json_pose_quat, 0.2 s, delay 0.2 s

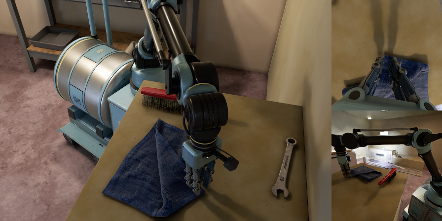R 912 -538 931, 0 1 -100, -27 -96 0, 21. Camera 1170 -993 1640, -47 58 -66, 78 63 0
{"arm": {"position": [0.912, -0.538, 0.931], "rotation": [0.002, -0.990, 0.139, 0.001], "gripper": 0.021}}

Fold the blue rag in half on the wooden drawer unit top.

{"arm": {"position": [0.910, -0.537, 0.922], "rotation": [-0.001, -0.990, 0.139, -0.001], "gripper": 0.040}}
